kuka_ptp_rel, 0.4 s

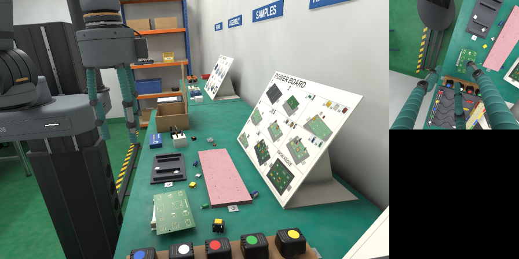R joints -23 -47 9 118 -17 62 -9, 308 327 226, 0 0 -100, -88 47 0, 63. Torso joints 799. Base. Camera 775 440 396, -93 7 -36, 10 99 -7

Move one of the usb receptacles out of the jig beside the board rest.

PTP_REL {A1 -1.22, A2 -6.45, A3 1.91, A4 -0.02, A5 1.35, A6 -2.26, A7 -25.99}
GRIP(35.5)
